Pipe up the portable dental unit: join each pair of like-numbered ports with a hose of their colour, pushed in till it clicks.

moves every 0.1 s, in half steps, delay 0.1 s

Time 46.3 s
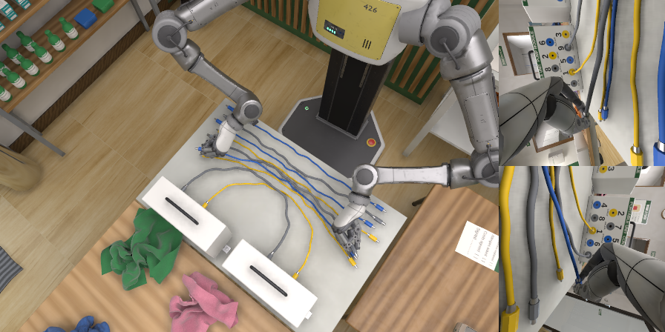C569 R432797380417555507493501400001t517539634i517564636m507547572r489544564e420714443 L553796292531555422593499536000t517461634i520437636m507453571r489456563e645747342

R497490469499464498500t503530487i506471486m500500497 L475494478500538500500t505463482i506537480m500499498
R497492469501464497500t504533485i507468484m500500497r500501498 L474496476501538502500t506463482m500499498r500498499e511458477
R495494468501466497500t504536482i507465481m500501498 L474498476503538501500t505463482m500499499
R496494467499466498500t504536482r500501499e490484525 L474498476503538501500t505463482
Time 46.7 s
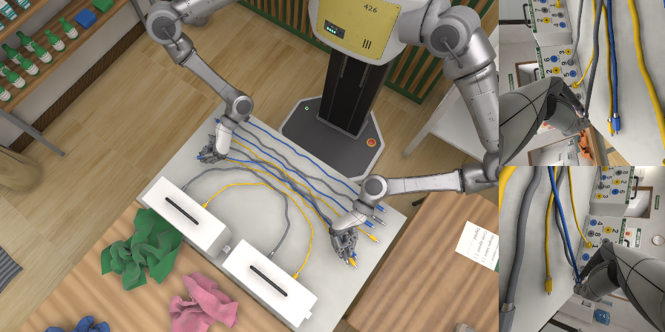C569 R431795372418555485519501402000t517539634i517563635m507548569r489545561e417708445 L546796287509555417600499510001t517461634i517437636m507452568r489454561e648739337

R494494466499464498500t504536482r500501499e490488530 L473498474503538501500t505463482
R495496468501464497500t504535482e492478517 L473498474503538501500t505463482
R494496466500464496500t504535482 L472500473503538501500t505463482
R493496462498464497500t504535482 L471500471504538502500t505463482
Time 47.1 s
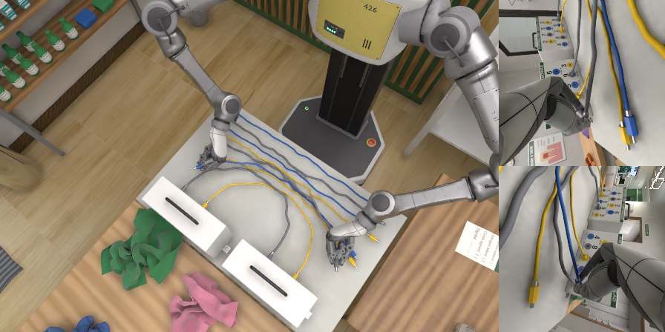C569 R431794364425556465543501410000t517540634i517564635m507548568r489546560e415703449 L539796282486556418598499483001t517461634i518437636m507452568r489453560e649733334

R492500460499466498500t504535483 L470502469503538501500t505463482
R492504460501466497500t504535483 L468504470501538502500t505463482
R493508458500464496500t504535483e501502495 L465508470501538502500t505463482
R490514457501464497500t504535483e504512491 L467512469503536501500t505463482
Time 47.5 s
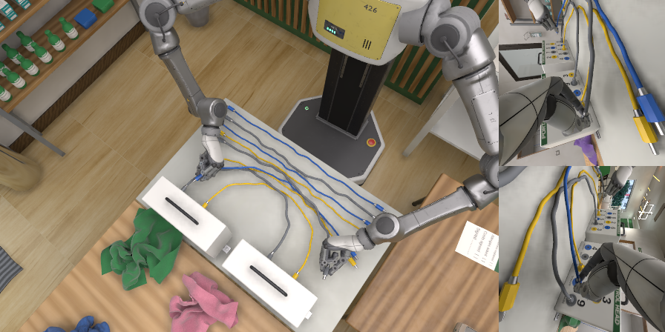C569 R430795354437557447565501424000t517540634i517564635m507548568r489546560e414701450 L532797275464556426590500456001t517461634i518437636m507452568r489453560e646737335

R489524455501468497500t504535483e509524480 L465514470502532499500t505463482
R487530459502476499500t504535483e514522466 L466516474500528500500t505467484i507534482
R488522472502486499500t504535483e513510464 L473510483500516500500t504470487i505531485
R493506485t504535483 L487502489t503476491i504525489m500499499r499500499
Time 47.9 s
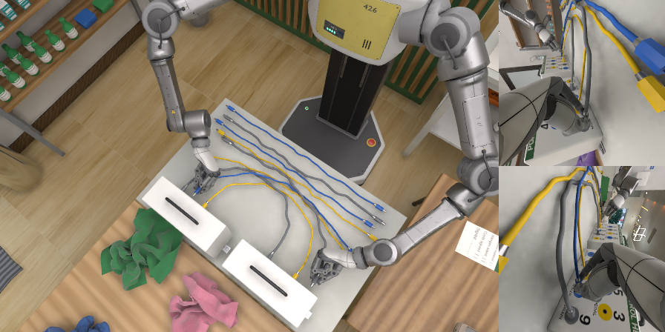C569 R428800345449557436578500438000t517540634i517564635m507548568r489546560e416705447 L524800270450557435579500439001t517461634i517437636m507452568r489453560e635743334

R500496496t503533484i506467483m500500499 Lt502483494i503519493
Rt502525489i504474488r500501499 L501496502500500500500t503483494
Rt501517494i503482493m500501498
R501498502t501516495i502483494m500501499
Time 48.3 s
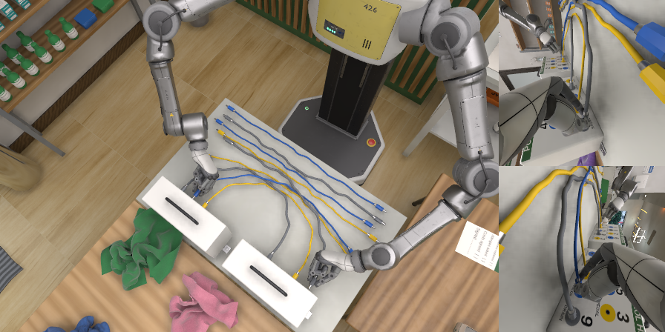C569 R427801343451558435580500440000t517540634i519564636m507548567r489547559e417705444 L523801268448557436577500437002t517462634i517436636m507451567r488453559e632743333

Rt501516494
Rt501517494m500500501r500500501
Rt502516494
Rt501516494i502482493 L500496504
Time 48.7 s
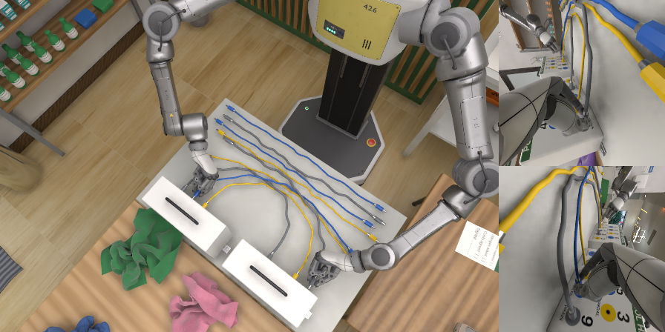C569 R427801343451558435580500440001t517539634i518565636m507549567r489547559e417704444 L522801268448557436578500437002t517461634i517436636m507451567r488453559e631743333

R504498502t501516494
Rt502516494
R502498503t502516494
Rt502516494
Rt502516494
Rt502516495
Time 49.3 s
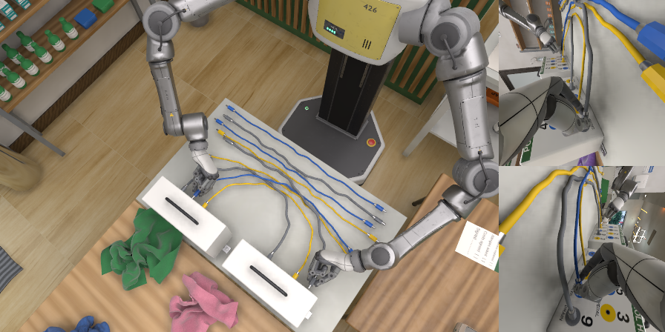C569 R427801343451558435580500440001t517539634i517564635m507549567r489547560e417705444 L522801269448557436578500437002t517461634i517436636m507451567r488453559e631743333

Rt502516495
Rt502516495
R500496500t502517494 L498498501
R500496496t502517494 L493498497
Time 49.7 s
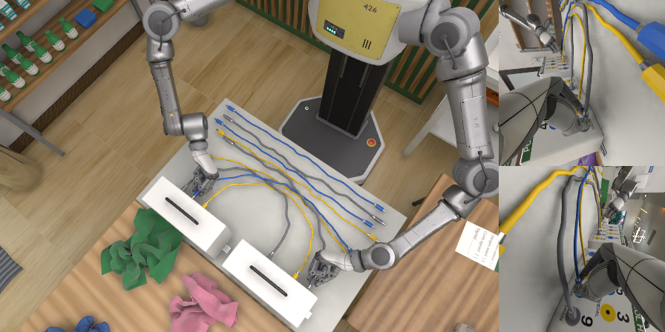C569 R427801343451558435580500440002t517539634i517564635m507549567r489547560e417704444 L522801269448557436578500437002t517461634i517436636m507451567r488453559e631743333

R498496492t502517494 L490498492
R498498492t502517494 L489498493
R498498492t501517494 L492498495
R499498494t501517494 L493496497
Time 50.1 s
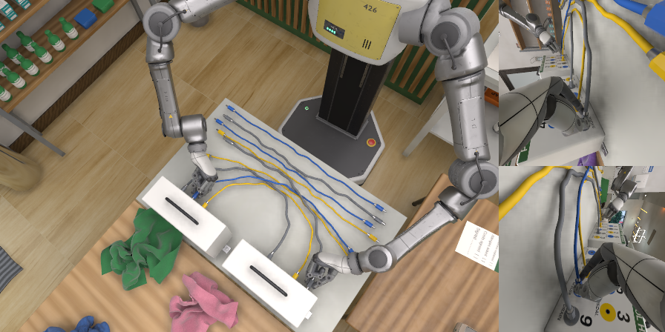C569 R426801341451558435580500440001t517539634i517564635m507549567r489547560e417704443 L520801267448557436577500437002t517461634i517436636m507451567r488453559e629744332

R497496495t501517494 L495496496
R495496496t501518494i503481493 L497496495t502483495i504521492m500501501r500500501
R494498494t502522492i504477491 L497496495t502480493i504524490
Rt503526489i505474488 L497498495t503476491i505527488
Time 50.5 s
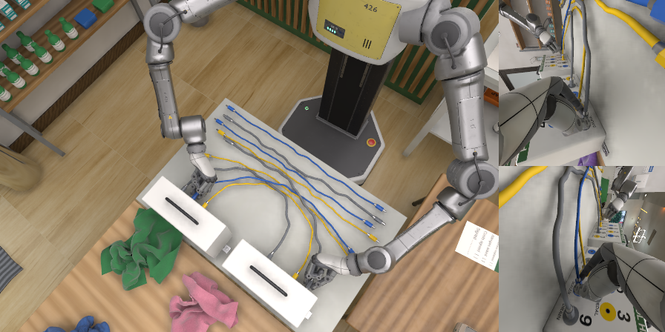C569 R426800340451558435580500440001t517539634i517564635m507549567r489547560e418704441 L519801266448557436577500437002t517461634i517436636m507451567r488453560e627743332

Rt503529488i506470486 Lt504472488i505531485
Rt504532485i507467483 Lt504469486i506534482
Rt504535483i507464481 Lt505466484i507537480
R495496496t504535483 L497496495t505464483i508538479
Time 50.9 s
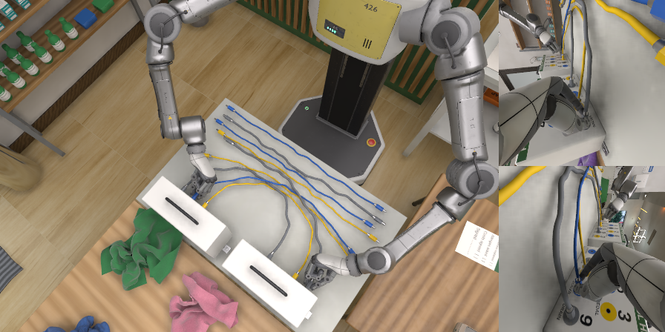C569 R425801340451558435580500440001t517540634i517564635m507549567r489547560e418704441 L519801266448557437577500437001t517461634i517437636m507452568r488453560e627743332

R490496492t504534483 L495494489t505464483
R486496488t504534483 L492494484t505465483
R484498486t504534483 L490496480t505465483
R482496483498500501500t504533484 L489496478t505465483
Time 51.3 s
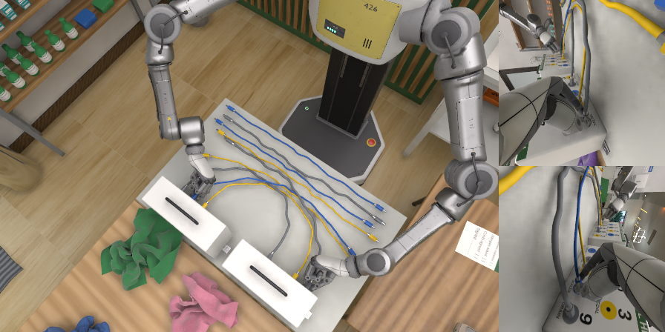C569 R425800339451558435580500440000t517541634i518564635m507549567r489547560e418703440 L519800265448557437577500436000t517460634i517437636m507452568r488453560e625743331

R482496483t504533484 L489496478t505464482i508537480
R482498483t504534483i506464481 L489498478t505464482
R485500483t504534483 L490498483t505464482
R488498484t504535483i506465481 L489498486t505464482
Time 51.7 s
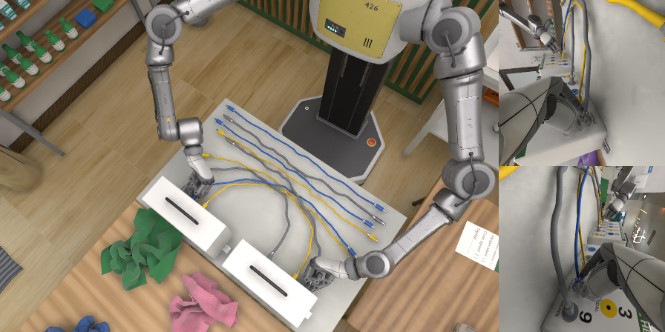C569 R424800338451558435580500440000t517540634i518564635m507549567r489547560e419703438 L518800264448558437577500436000t517460634i517436636m507452568r488453560e623743331

R488500484t504535483 L488498484t505464482
R485500483t504535483 L487500482t505464482
Rt504535482 L489498481t505464482
R487498487t504535482 L491498485t505464482
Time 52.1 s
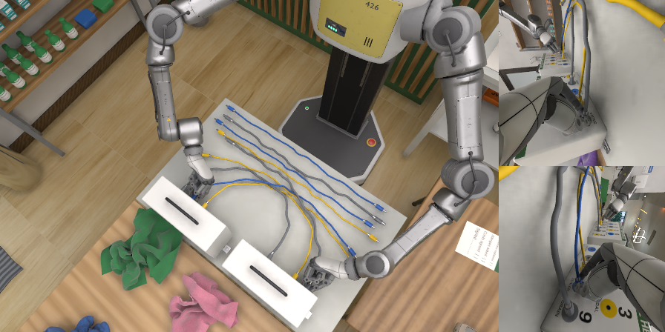C569 R424800338451558435580500440000t517540634i518564635m507549567r489547560e419703437 L518800264448558437577500436000t517460634i517436636m507452568r488453560e622743330

R495498496t504535482 L500498496t505464482
R502498503t504535482 L504498502t505464482
Rt504535482 L504498502t505464482
R499498503t504535482 Lt505464482
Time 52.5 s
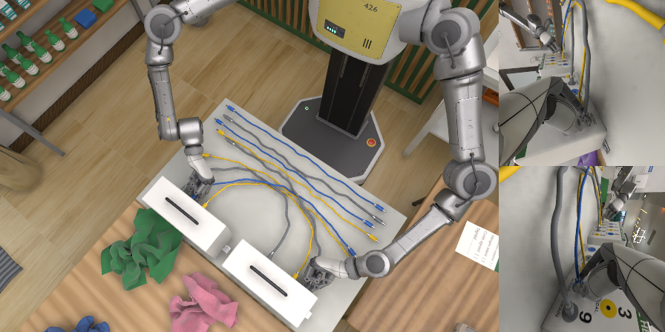C569 R424800339451558435580500440000t517540634i518564635m507549567r489547560e418703439 L518800264448557437577500436000t517460634i517437636m507452568r488453560e624743331

Rt504535482 Lt505464482
Rt504535482 Lt505464482
Rt502522491i503477491 Lt502477491i504524490
R499498503t500504499i500496499 L503496501t501496499i501504499
R501494506t500499500i501500500 L506494506t500501500i497500500
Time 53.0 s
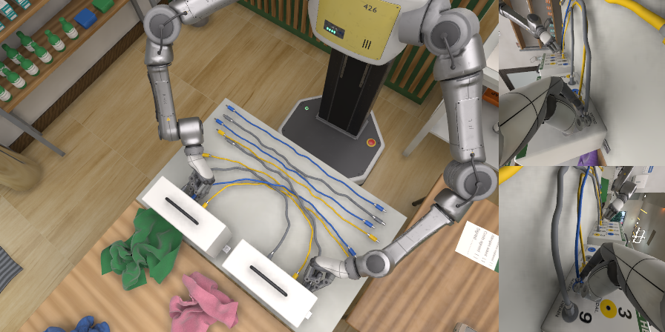C569 R424800339451558435580500440001t517540634i517564635m507549567r489547560e418703440 L518800264448557436577500437000t517460634i524437637m507452568r488453560e625743331

R508488514i501501500 L511490514i492499499
R518478526500504500500 L519480524500496500500t500501500i497501499
R532468544499510498500t500499500i500500499e484506554 L533470539501490502500t500501500i499500499
R537462553498518497500t499496500i499503500m500500501e486504553 L538466547503482501500t500504500i499497500
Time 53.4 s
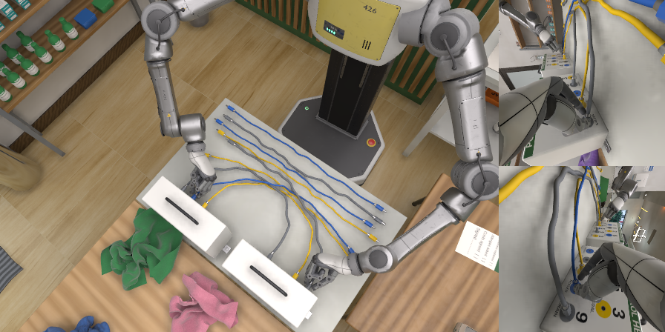C569 R426797342449558436579500438002t517539634i518566636m507549567r489547560e417703444 L521798267450557435579500439002t517462634i517435636m507452568r488453560e630742331

R534468547498528497500t499494500i499503500m500501504r500498505e491494531 L534476545503474501500t499506500i499496500m500499503r500502504
R524482544501534497500i499502500m499499505r500497507 L528486534503468501500m500500505r500501505
R518494545501536497500m499498508r500498506 L527496533505466501500i500499499m499501509r501501506
R518496548499536498500m499499505r500499506 L527494533505464501500m499501505r501501506
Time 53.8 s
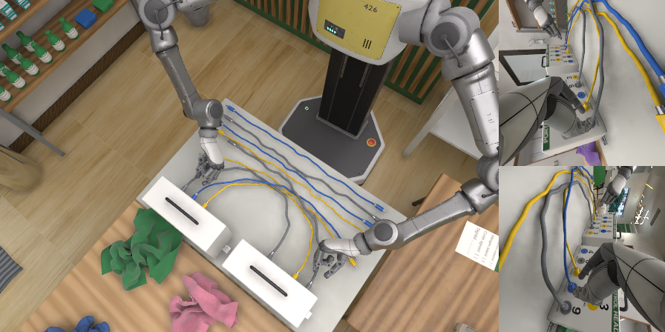C569 R431792352441560446567498426009t516534634i517569635m507549571r489545564e414701452 L528794275461559429588501453010t516467634i516431636m507451570r488455564e642735332

R519498554499536498500m500500503r500499505 L529494536503464501500e511448479
R521496557501536497500m500500502e504514495 L533494539503466501500i500501500m500500502r500502504e505454481
R523496556501538497500t500500501m500500502e503518493 L533496539504466500500e504474491
R523498556501538497500m500500502e506526494 L535498537504464500500e501492497
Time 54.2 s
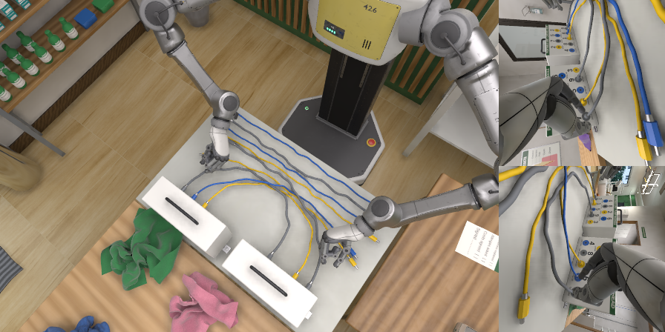C569 R434792363430561463545497411009t516533634i517569635m507548576r489544571e414703453 L535793282480561423597503477010t516468634i517431635m507452576r489456570e646725329

R523500556501536497500m500500502e507532496 L535498537504464500500t500499500m500500502r500500501e501502502
R523500556500536496500m500500502e507534496 L535498537504464500500m500500502e500510504
R524500558498536497500m500500502e510538496 L536498539504464500500m500500502e498518508
R523498556499536498500m500500502e511540495 L534498540503464501500m500500502e496524509
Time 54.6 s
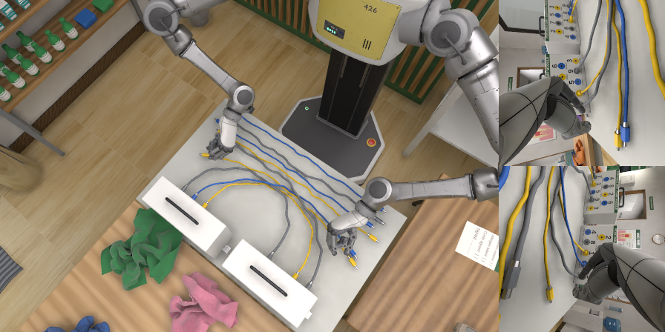C569 R439792377425564485517497401009t516533635i517569635m507547579r489544571e415708453 L544793290503564423600504507009t516467634i517432635m507453579r489457571e648724329

R523500556501538497500e511542495 L535498537503464501500
R523502556501538497500e512546497 L535500537503464498500
R521502557501536497500e514546501 L534500536503464498500
R521504557499536498500e515546502 L534504536504464500500
